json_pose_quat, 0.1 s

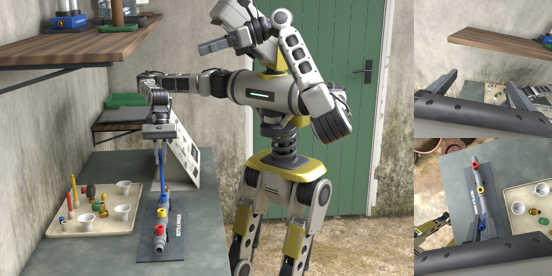R 397 -188 997, 27 27 -92, 71 -70 0, 12. L 431 59 1381, 68 -68 -28, -71 -70 -5, 110. Base. Camera 1276 879 1529, -68 -66 -32, -69 73 -3
{"right": {"position": [0.397, -0.188, 0.997], "rotation": [0.074, -0.904, -0.380, -0.181], "gripper": 0.012}, "left": {"position": [0.431, 0.059, 1.381], "rotation": [0.214, 0.731, -0.323, 0.561], "gripper": 0.110}, "base": [0.000, 0.000, 0.000]}

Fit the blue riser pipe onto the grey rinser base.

{"right": {"position": [0.397, -0.188, 0.986], "gripper": 0.000}}
